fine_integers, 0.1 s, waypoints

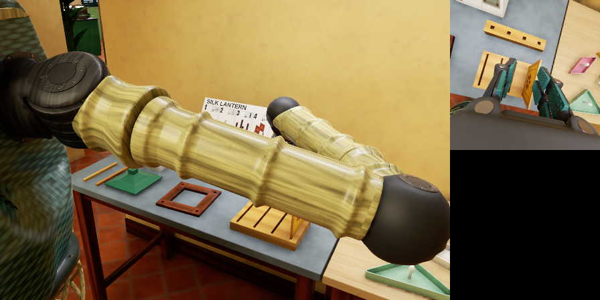R 517 -596 224, 44 -16 -88, -34 -94 0, 43. Base. Camera -474 -565 718, 90 16 -41, 17 -98 0
51671,-59579,22384,29226,-5023,7310,4300,0,0,0

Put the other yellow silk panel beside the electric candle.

49825,-62364,21162,29186,-5004,7324,4300,6,7,-1
